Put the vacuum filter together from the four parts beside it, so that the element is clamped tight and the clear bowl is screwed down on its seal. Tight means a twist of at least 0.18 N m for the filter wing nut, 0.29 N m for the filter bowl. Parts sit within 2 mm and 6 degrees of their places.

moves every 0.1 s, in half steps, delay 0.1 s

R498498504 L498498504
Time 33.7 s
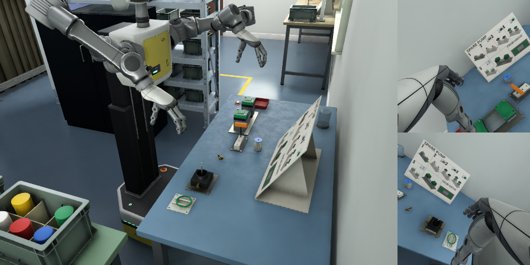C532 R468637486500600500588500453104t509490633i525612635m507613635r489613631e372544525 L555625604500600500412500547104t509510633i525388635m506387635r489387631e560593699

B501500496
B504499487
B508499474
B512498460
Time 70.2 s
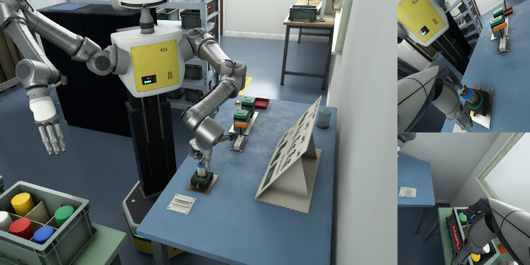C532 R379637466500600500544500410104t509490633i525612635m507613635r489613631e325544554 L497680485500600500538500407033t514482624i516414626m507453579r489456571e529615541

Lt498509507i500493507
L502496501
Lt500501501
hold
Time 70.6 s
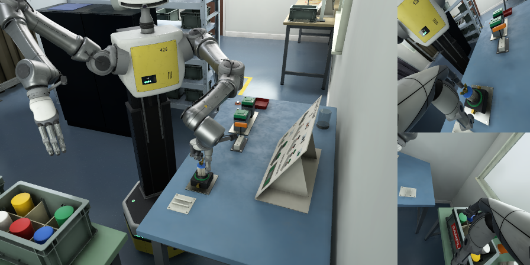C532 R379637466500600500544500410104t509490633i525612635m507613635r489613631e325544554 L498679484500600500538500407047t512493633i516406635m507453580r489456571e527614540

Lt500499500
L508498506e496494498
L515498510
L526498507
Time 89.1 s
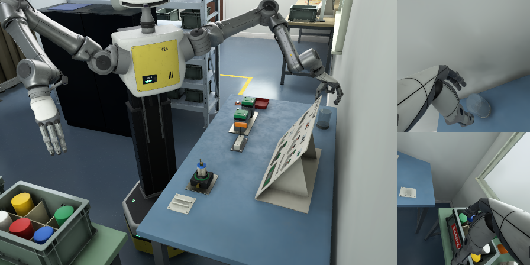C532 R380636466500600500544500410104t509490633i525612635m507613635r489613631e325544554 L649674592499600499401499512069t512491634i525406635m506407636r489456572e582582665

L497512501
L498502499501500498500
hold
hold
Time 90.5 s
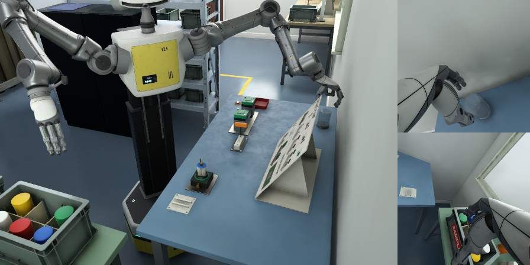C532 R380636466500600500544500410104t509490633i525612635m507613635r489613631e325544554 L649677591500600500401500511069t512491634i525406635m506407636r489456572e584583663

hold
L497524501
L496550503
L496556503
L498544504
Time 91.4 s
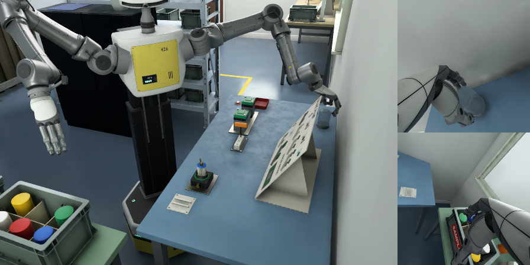C532 R380636466500600500544500410104t509490633i525612635m507613635r489613631e325544554 L649689592500600500401500511069t512491634i525406635m506407636r489456572e586587658

hold
hold
Lt500498500i500503500m500504500
Lt501494500i500507500m500507500
Lt501491500i500510500m500510500
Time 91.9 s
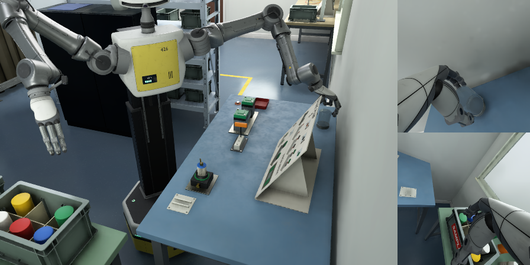C532 R380636466500600500544500410104t509490633i525612635m507613635r489613631e325544554 L649690591500600500401500511068t512491634i525407635m506408636r489456572e586587658

Lt502490500i500510500m500510500
Lt501491500i500505500m500502500
Lt500497500i500501500m500502499
Lt501489498i499504499m500506498r500500497
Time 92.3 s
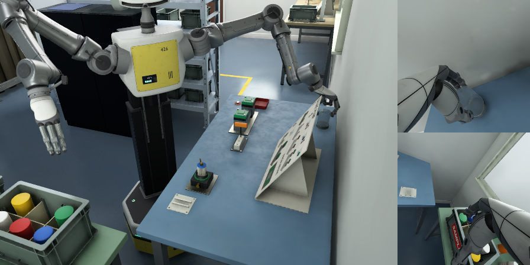C532 R380636466500600500544500410104t509490633i525612635m507613635r489613631e325544554 L649690591500600500401500511054t513485635i526416636m506415636r489456572e586587658

Lt501481497i499509499m500511497
L497480501t501479496i499510498m500511497r500500497
L496446500t502478496i499512498m500513497r500500497
L487410495499498497500t501478496r500500497
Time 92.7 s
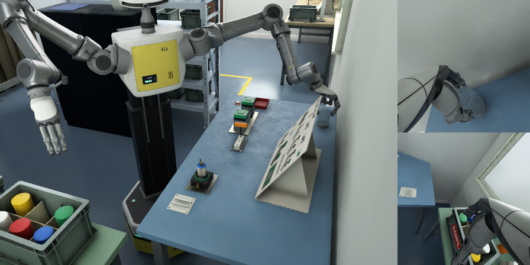C532 R380636466500600500544500410104t509490633i525612635m507613635r489613631e325544554 L649687592500600500401500511052t513484634i526416635m506416635r489456568e586587658

L473382491t501478496r500500497
L447382480500498500500t501477496r500500497
L419400465t501477496r500499497
L397432451502498501500t501477496r500499497
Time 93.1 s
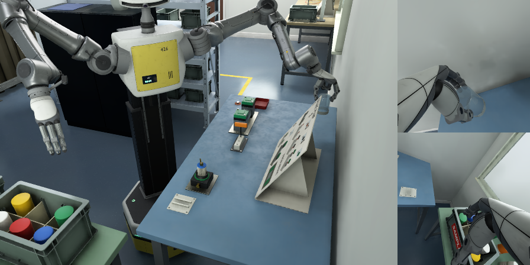C532 R380636466500600500544500410104t509490633i525612635m507613635r489613631e325544554 L642665588501600499400501510052t513484634i526417635m506416635r489456564e582581667

L383462444502496501500t501477496
L374484439t501477496r500499498
L372496439501498503500t501477496
L371500436501498503500t501477496r500499499e522496430
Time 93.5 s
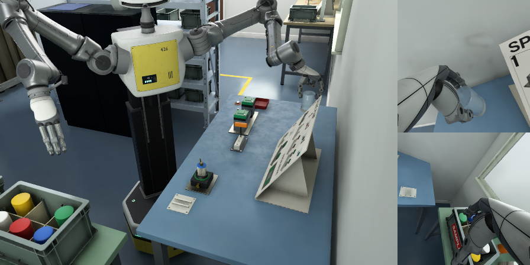C532 R380637466500600500544500410104t509490633i525612635m507613635r489613631e325544554 L618658576501600499400501508052t513484634i526417635m506416635r489455561e582580665

L372500434501496503500t501477496r500499499
L374496430t501477496
L376498431502496501500t501477496
L377498430t501477496e513494370
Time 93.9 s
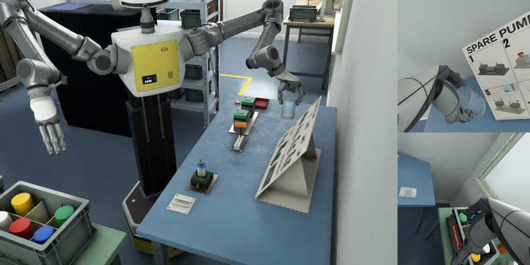C532 R380637466500600500544500410104t509490633i525612635m507613635r489613631e325544554 L592658562501600499400501505052t513484634i526417635m506416635r489454560e586580650

L376500427501496503500t501477496e504490358
L378498426t501477496e491492351
L378498426502496501500t501477496e481494349
L379498424t501477496e465494345
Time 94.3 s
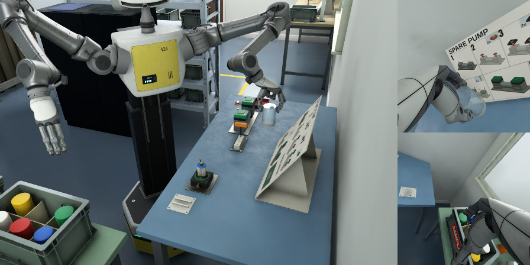C532 R379637466500600500544500410104t509490633i525612635m507613635r489613631e325544554 L567658547501600500400501502052t513484634i526417635m506416635r489454560e588578622

L381496421500498500500t501477496e454492350
L384496420499498502500t501477496e441496357
L386496421499496502500t501477496e429502362
L388496420t501477496e417496372
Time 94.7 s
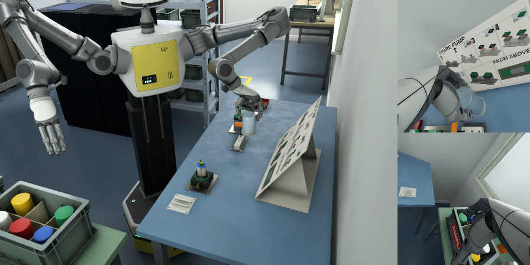C532 R379637466500600500544500410104t509490633i525612635m507613635r489613631e325544554 L543658530501600500400501500052t513484634i526417635m506416635r489454560e579577591

L390496416499498502500t501477496e401476382
L393496416499498502500t501477496e394482391
L393494416500498500500t501477496e390486403
L395496415499498502500t501477496e382486414
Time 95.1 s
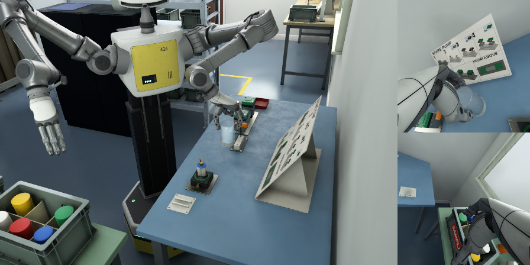C532 R379637466500600500544500410104t509490633i525612635m507613635r489613631e325543554 L520657511501600500400501498052t513484634i526417635m506416635r489454560e559574565

Re494510495 L396498413497498501500t501477496e382498423
L409520424t501477496e400528433
L431554442t501477496e424556443
L459576466499500502500t501477496e451564459
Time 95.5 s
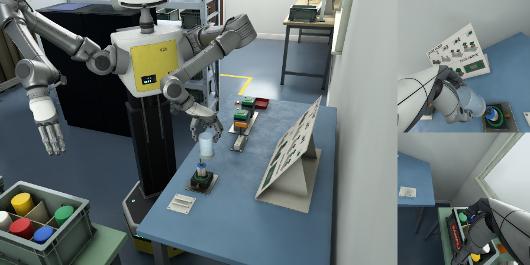C532 R379637466500600500544500410104t509490633i525612635m507613635r489613631e324544554 L499660494501600501400501496052t513484634i526417635m506416635r489454560e536574548

L486574488t501477496e476554476
L502556501t501477496
L506532505t501477496
L503512504t501477496
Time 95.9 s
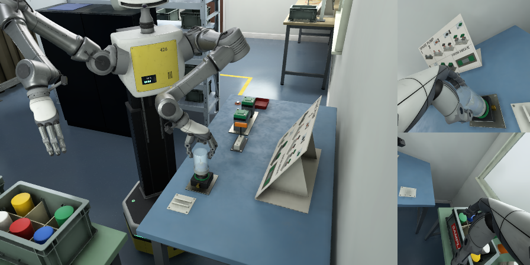C532 R379637466500600500544500410104t509490633i525612635m507613635r489613631e324544554 L495674490500600501400501496052t513484634i526417635m506416635r489454560e529585542

L501504503t501477496
L501502503t501477496
Lt501477496
Lt501477496
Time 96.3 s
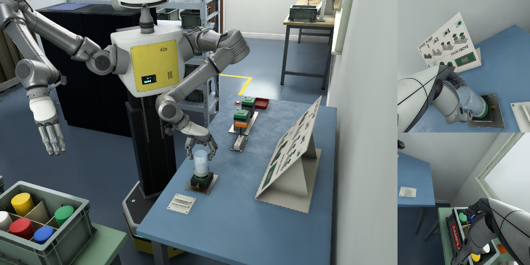C532 R379637466500600500544500410104t509490633i525612635m507613635r489613631e324544554 L495676490500600501400500496052t513484634i526417635m506416635r489454560e529586542

Lt501477496
Lt501477496
L501498503t501477496
Lt501477496
Lt501477496
Lt501477496
Lt501477496
Lt501477496
L502498505t501477496
Lt501477496
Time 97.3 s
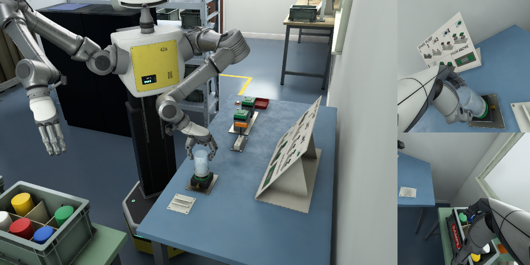C532 R379637466500600500544500410104t509490633i525612635m507613635r489613631e324544554 L496676490500600500400500496052t513484634i526417635m506416635r489454560e529587542

Lt501477496
L503498504t501477496
Lt501477496
Lt501477496
L501500503t501477496
L499504502t501477496
L499506502t501477496
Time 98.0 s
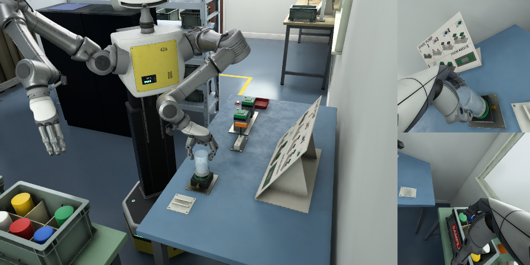C532 R379637466500600500544500410104t509490633i525612635m507613635r489613631e324544554 L496676491500600500400500496052t513484634i526417635m506416635r489454560e530587542

L501506503t501477496
L501506503t501477496
L501508503498504499500t501477496
L501504503498528499500t501477496
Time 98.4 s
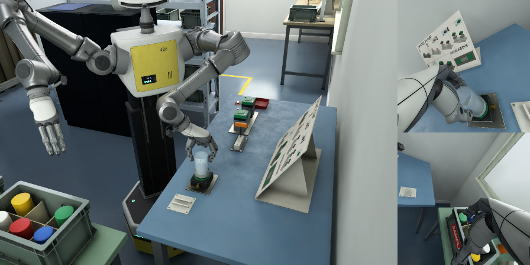C532 R379637466500600500544500410104t509490633i525612635m507613635r489613631e324544554 L496678491500600501400500496052t513484634i526417635m506416635r489454560e529588542

L501500503500558500500t501477496
L504500502500588500500t501477496e546480524
L502500501500608500500t501478496
L501500503500618500500t501477496e580484546
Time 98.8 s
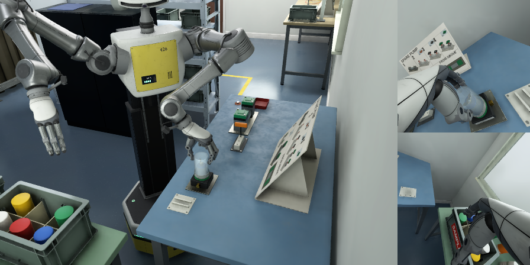C532 R379637466500600500544500410104t509490633i525612635m507613635r489613631e324544554 L496678490501600500406501533052t513484634i525417635m506416635r489454560e535586545

L501500503499620502500t501477496e587490554
L501500503501620503500t501477496
L501500503501620503500t501477496m501511498e582496563
L501500503499620502500t501477496
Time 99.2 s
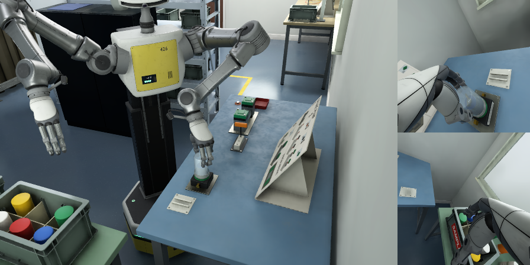C532 R379637466500600500544500410104t509490633i525612635m507613635r489613631e324544554 L496678490501600501463500593052t513485634i526417635m506417635r489454560e551582555

L501500503499620502500t501477496e540482541
L501500503501620503500t501477496
L501502503501620503500t501477496
L501500503500620504500t501477496e414438458
